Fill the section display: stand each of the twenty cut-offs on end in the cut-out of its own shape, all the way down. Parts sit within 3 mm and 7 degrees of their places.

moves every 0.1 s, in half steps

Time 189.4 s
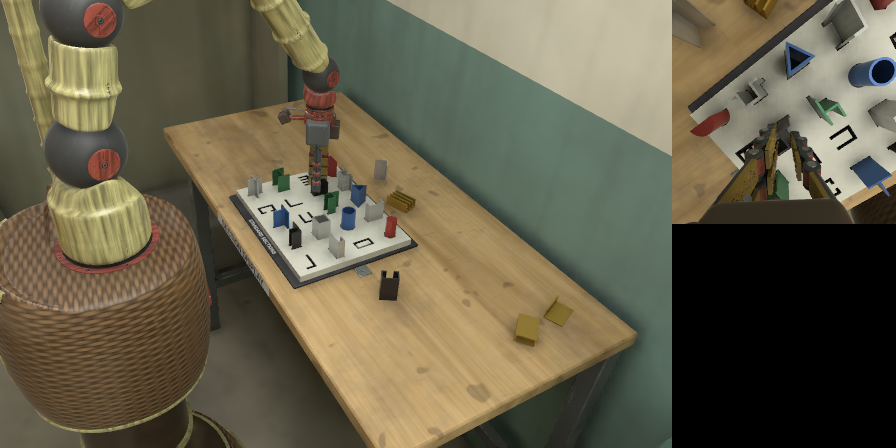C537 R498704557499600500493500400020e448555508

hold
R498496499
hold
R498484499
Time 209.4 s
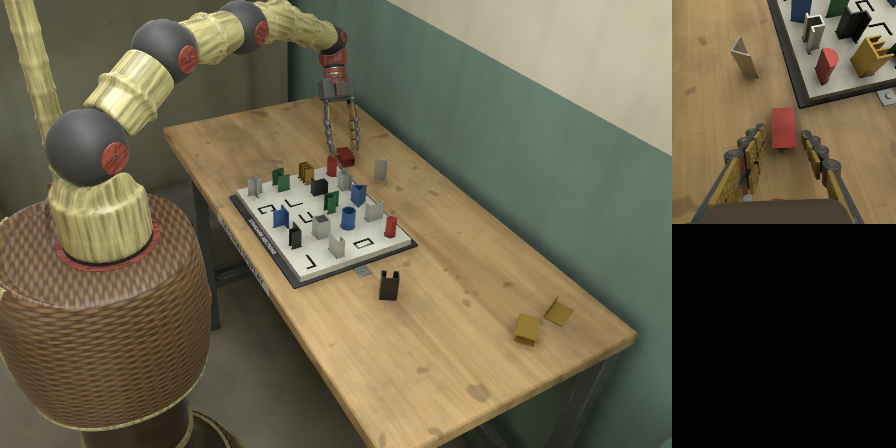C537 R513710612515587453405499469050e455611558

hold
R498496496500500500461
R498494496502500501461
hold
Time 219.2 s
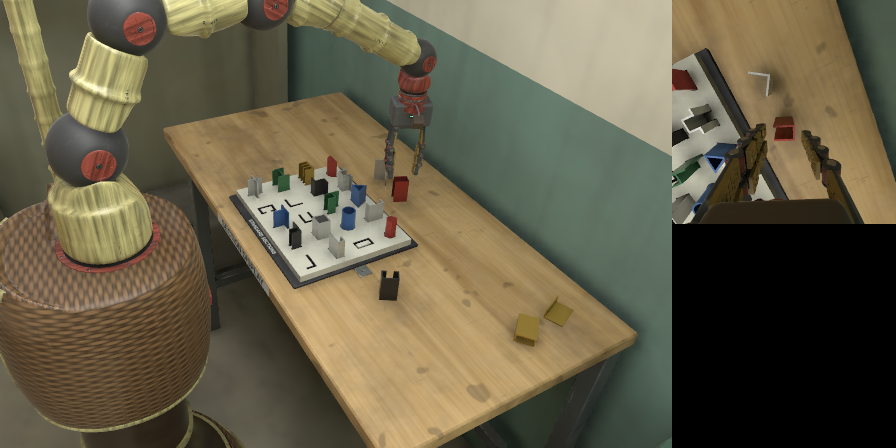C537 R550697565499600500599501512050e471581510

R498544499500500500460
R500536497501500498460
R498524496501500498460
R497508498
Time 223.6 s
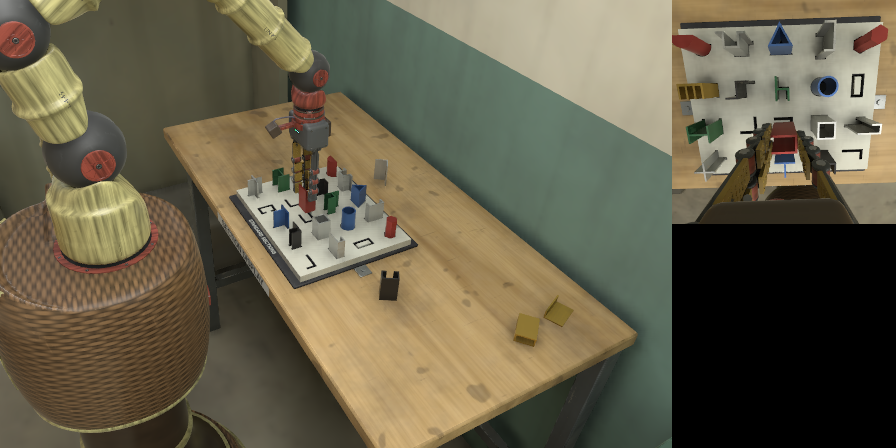C537 R493693533500600500550500413033e431552485

R498524496
R497514498
hold
hold
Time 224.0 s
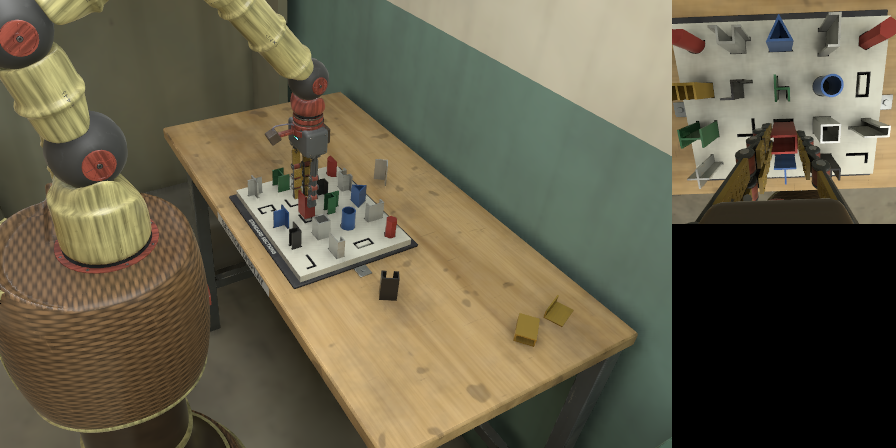C537 R493696533500600500550500413033e432554486

hold
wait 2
R501496498
hold
hold
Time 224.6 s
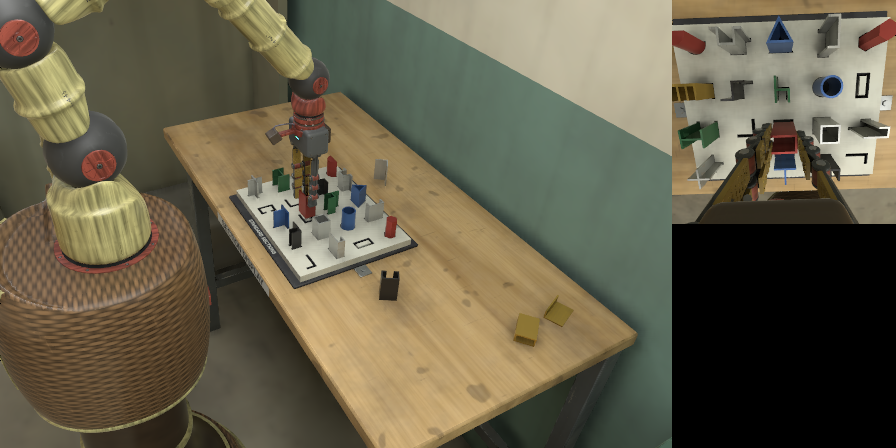C537 R493696533500600500550500413033e432554486

hold
R498500499
R500506500
R500512500
R500514497
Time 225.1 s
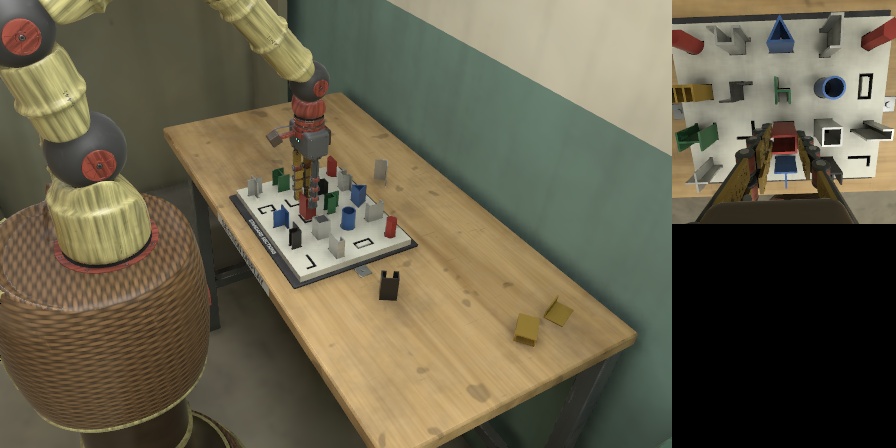C537 R493698534500600500550500413033e433555487

R498516496
R498518496
R498520499
R498518499
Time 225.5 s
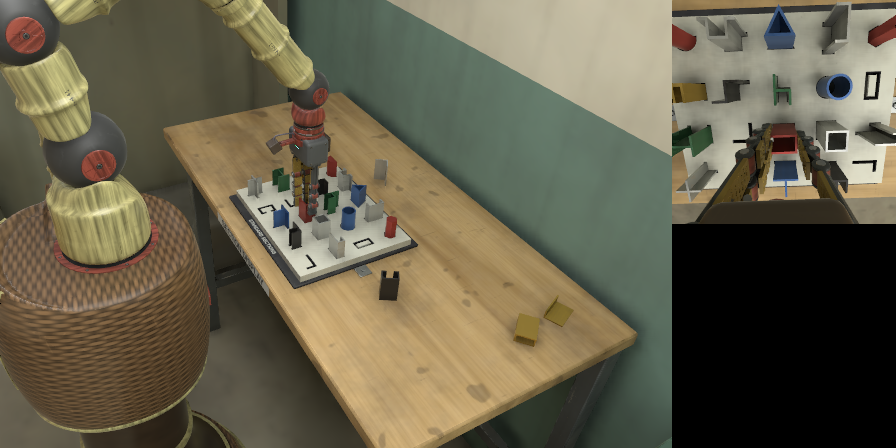C537 R493702533500600500550500413033e435557488

R500510497
R500502497
hold
hold
R500500497500500500510
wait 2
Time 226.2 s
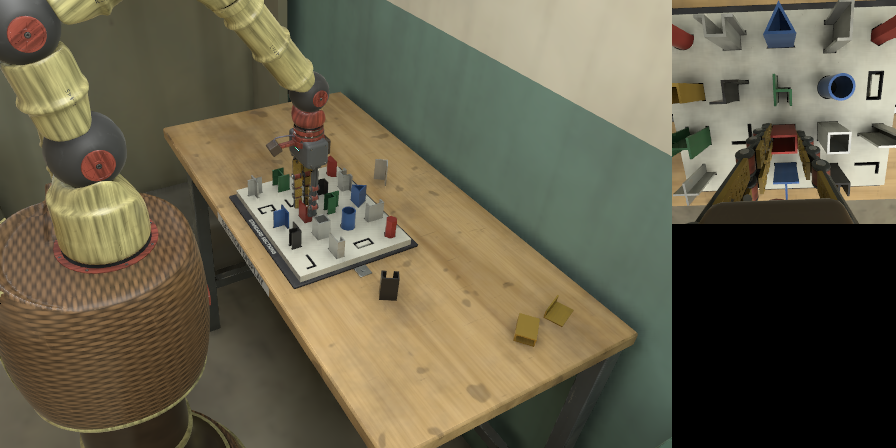C537 R493703533500600500550500413033e436557489

hold
hold
hold
hold
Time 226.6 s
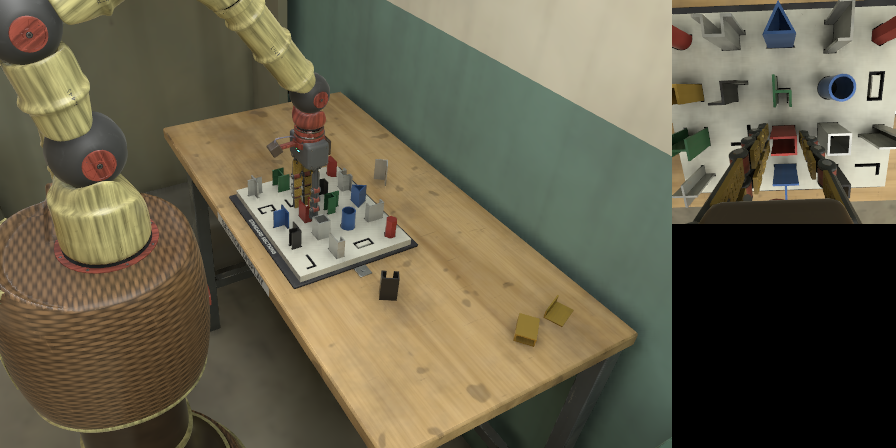C537 R493704533500600500550500413043e436557489

hold
R497482498
R500460497
R516436490503502500500
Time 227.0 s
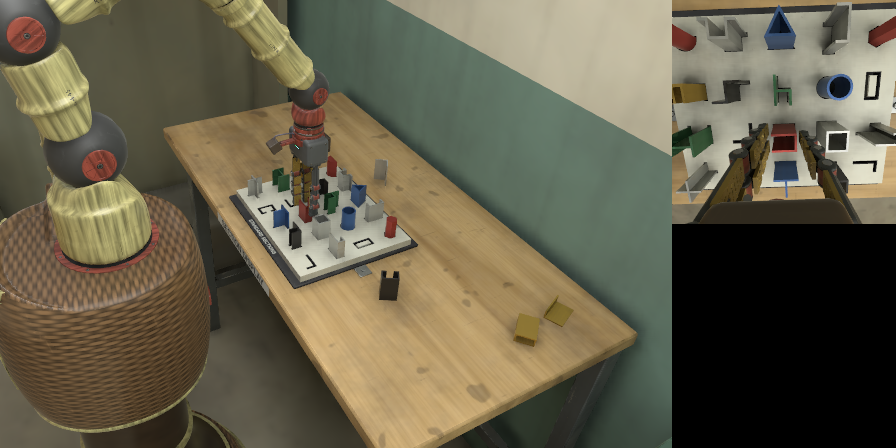C537 R493700534500600500550500413043e434556488

R544426471507504503500
R577432454513504503500
R603452439517504504500
R613472432520504501500
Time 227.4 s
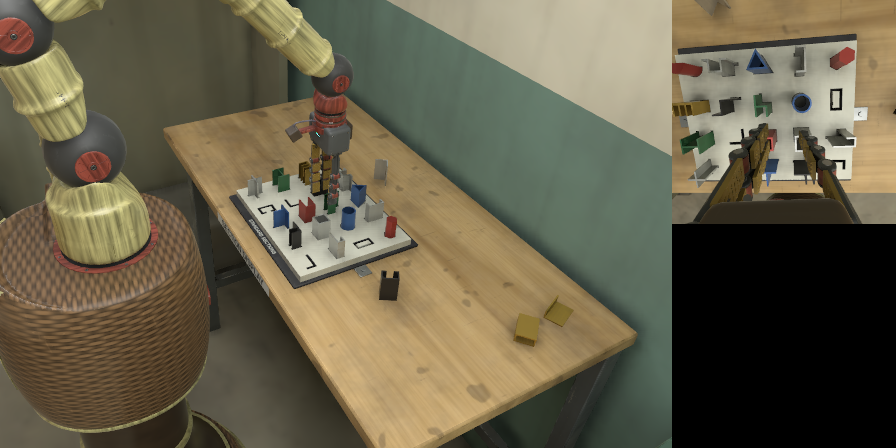C537 R507688526499600508548508412043e436552481

R617482430522504497500
R616486429523502493500
R614488427524500489500
R614492425524498486476
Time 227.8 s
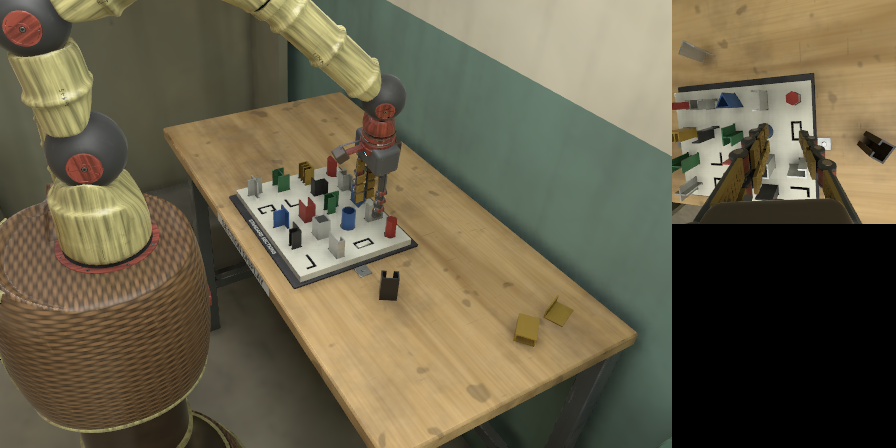C537 R530686512501597525547522414043e447555474

R612496423521496483500
R612498423521494481500
R611500425520492478500
R611502425520492475500
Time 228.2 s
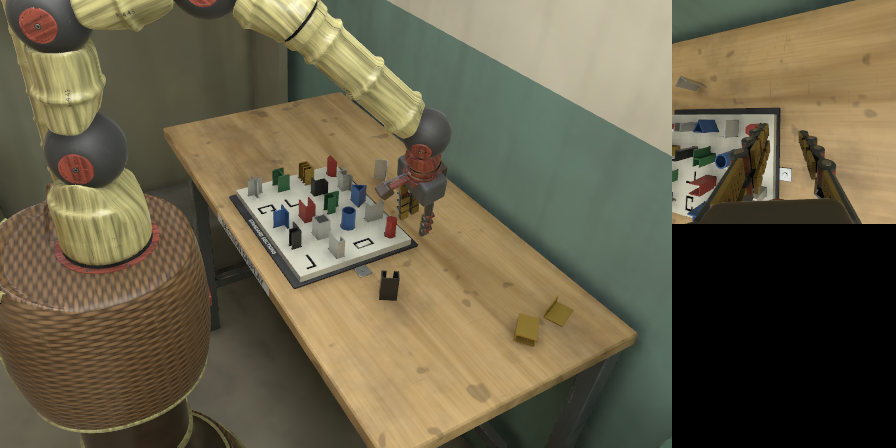C537 R553685497510591540553529420040e459562466

R610504424520492472500
R610508424517492470500
R607512424515492466500
R606518426513490464500
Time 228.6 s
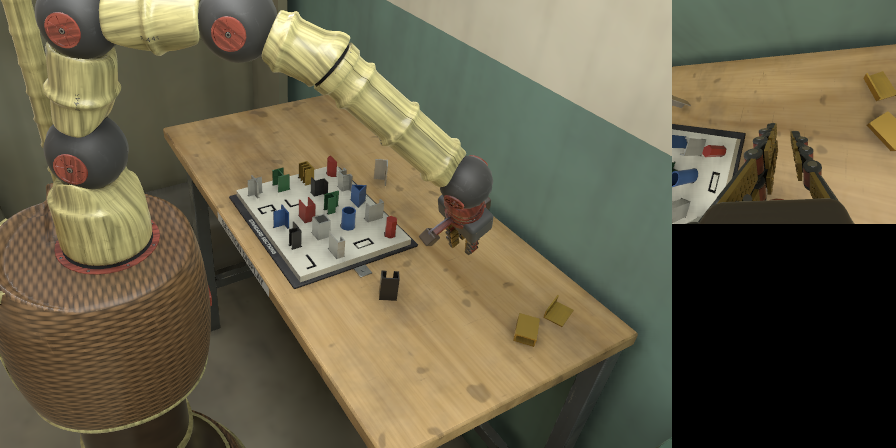C537 R576687481524582552563527428019e470574456

R604524424512490463500
R601534425507492462500
R597544427506492461500
R587550436504492463500
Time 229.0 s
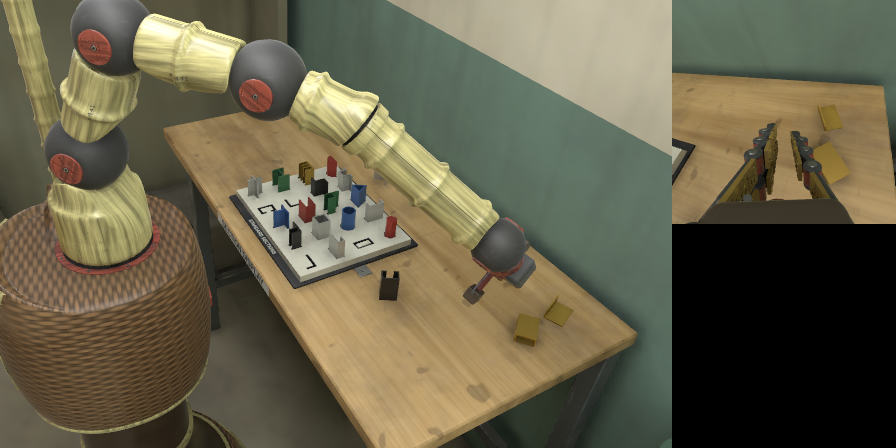C537 R597694465539571559574515434019e481591445

R576550446502494466500
R560542466500498472500
R542532492499500482500
R522520507
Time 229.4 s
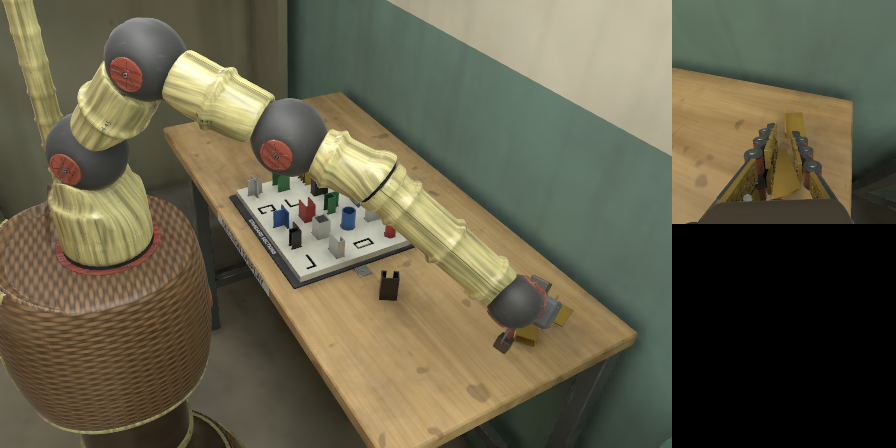C537 R610704457549562562577502437019e487607439

R508506512
hold
hold
hold
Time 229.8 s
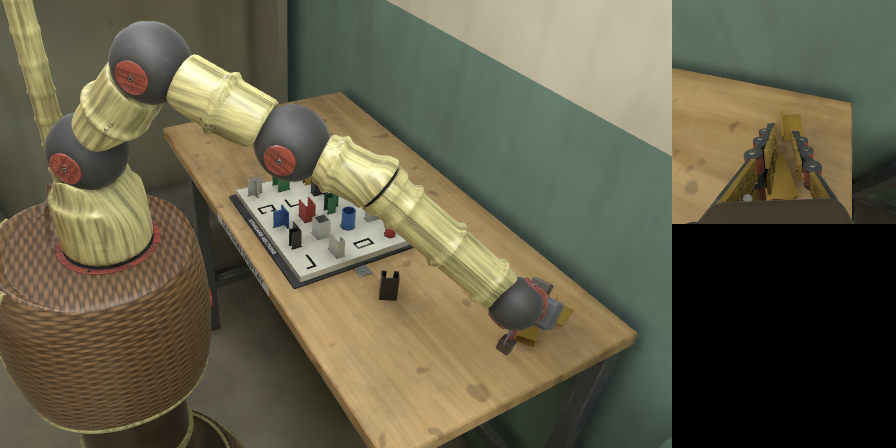C537 R611705458550562561577501436019e488609440

hold
hold
R496496505
R495496506
hold
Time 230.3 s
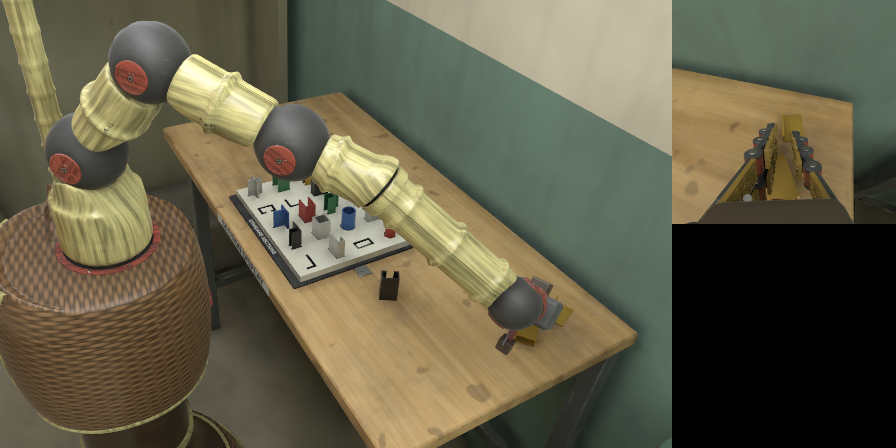C537 R611705458550562561577501436019e488609440

hold
hold
R504506511500498497500
R513518523500496497500
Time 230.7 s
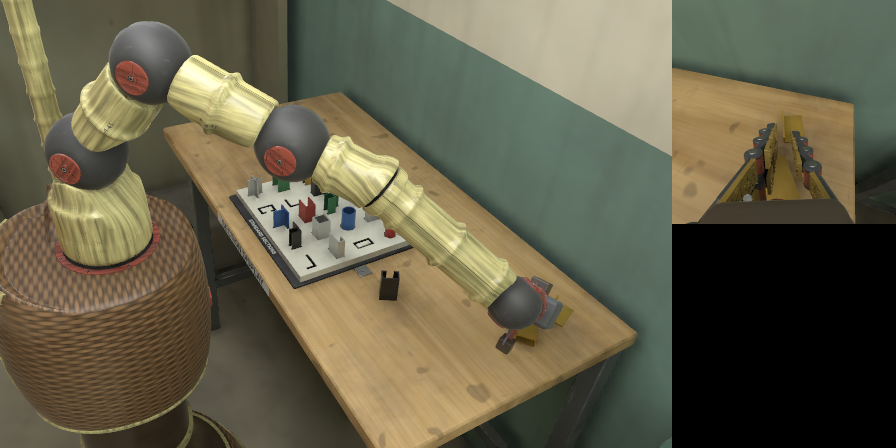C537 R612706460550561562578500437019e488609440

R519528531
R522524530500500500489
R515518522
R508510516
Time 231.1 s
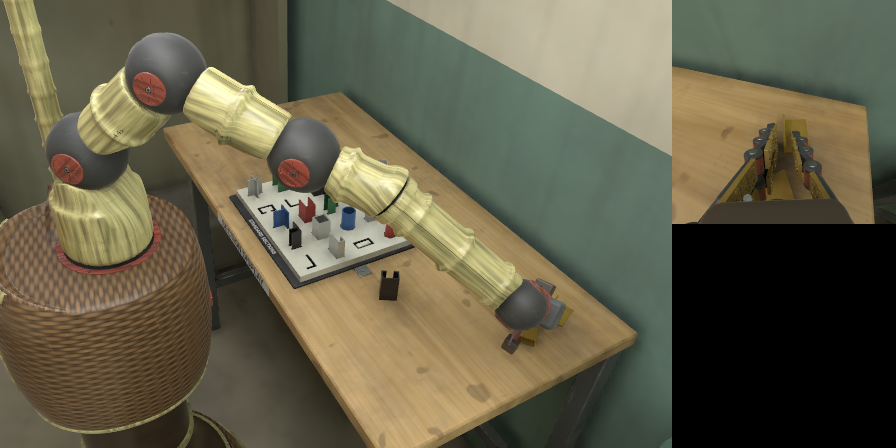C537 R616712465549561562578501438019e492615443

R502500507
R499496504
hold
R497498500500500500489
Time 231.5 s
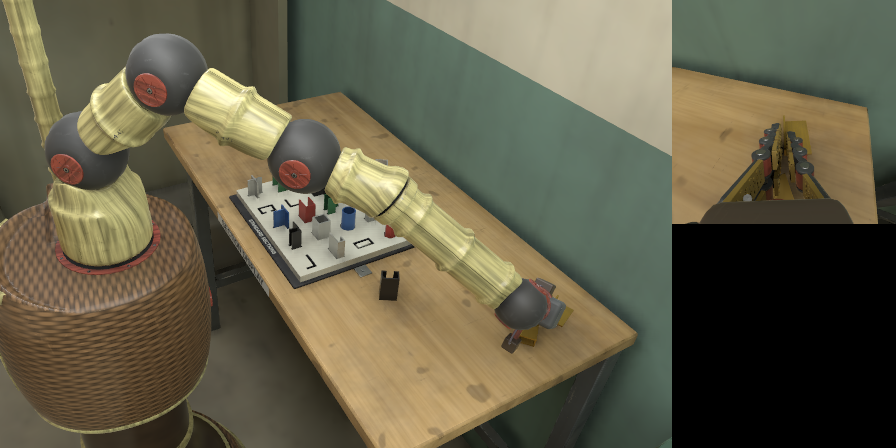C537 R616712466549561562578500437005e492616443

R497496500
hold
hold
R497494500
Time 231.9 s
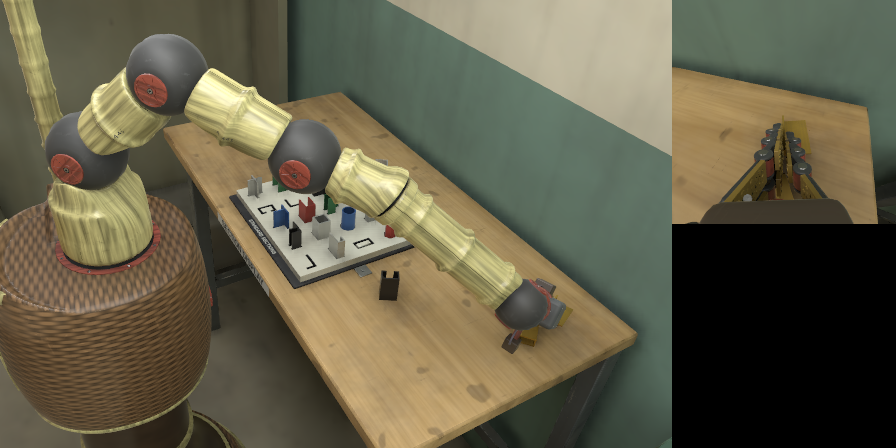C537 R616712466549561562578501437002e492616443

R497486500
R497474500
R496458502
R496446502
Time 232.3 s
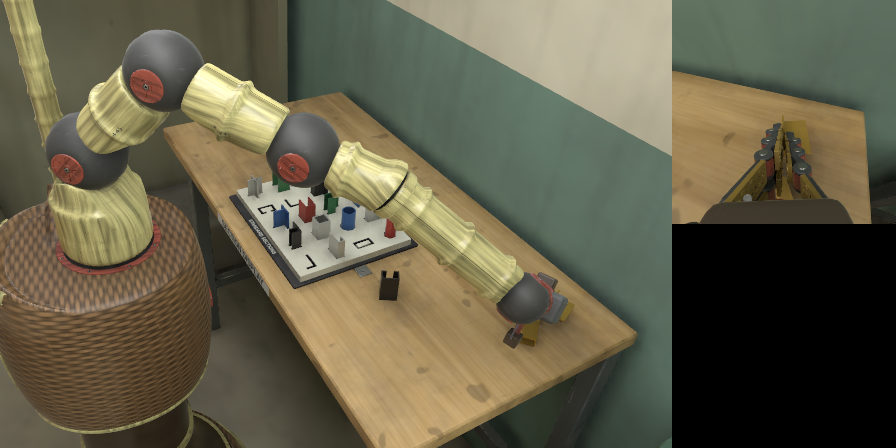C537 R616707466550561562578500437002e492614443

R497446500
R497454500
R497472500
hold
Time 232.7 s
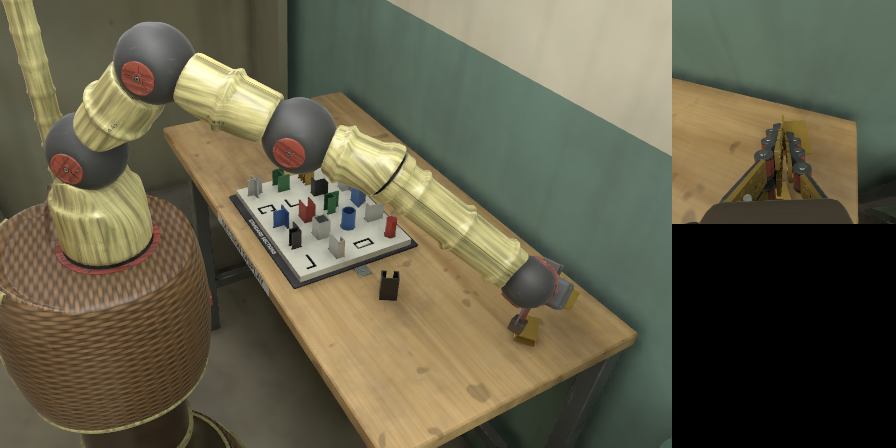C537 R616700465549561562578501437002e490608443

hold
hold
hold
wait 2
R494494501
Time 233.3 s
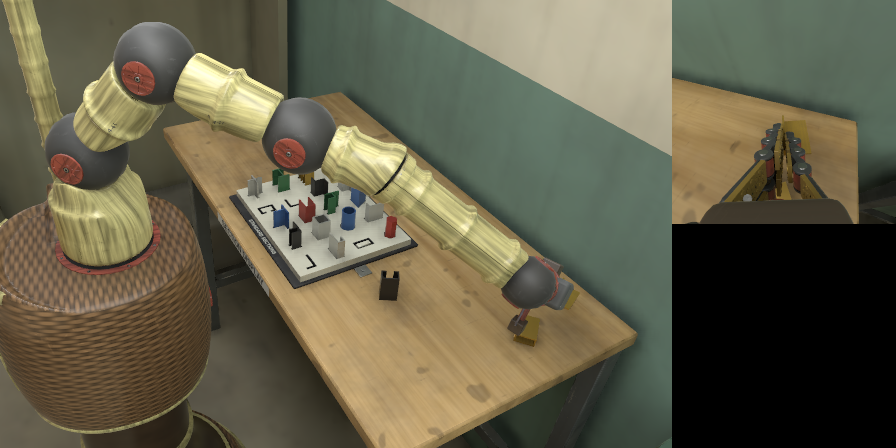C537 R616700465549561562578501437002e490608443

hold
Re503524500
R497496500
hold
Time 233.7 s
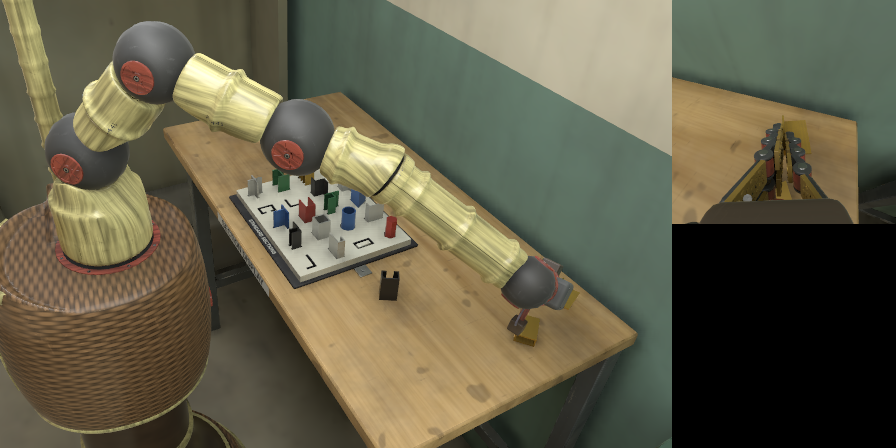C537 R616700465549561562578501437002e490609443

hold
R485482503505506507500
R468468505512516514500
R443454511521530525500
